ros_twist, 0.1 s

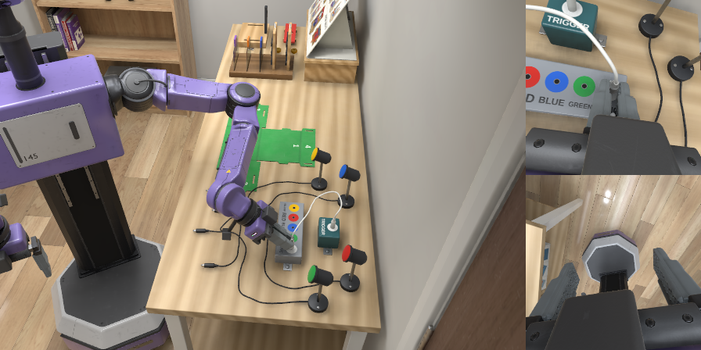R 521 -108 248, 0 0 -100, 0 -100 0, 94. L 540 476 67, 40 61 -68, 86 -51 5, 11. Base. Camera 1169 121 1013, -65 30 -70, 42 91 0

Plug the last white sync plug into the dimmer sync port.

right_twist: {linear: {x: 0.000, y: 0.000, z: 0.000}, angular: {x: 0.00, y: 0.00, z: 0.00}}
right_gripper: {position: 0.094}
left_twist: {linear: {x: 0.001, y: 0.002, z: -0.035}, angular: {x: -0.04, y: 0.00, z: 0.00}}
left_gripper: {position: 0.001}
cmd_vel: {linear: {x: 0.000, y: 0.000}, angular: {z: 0.00}}
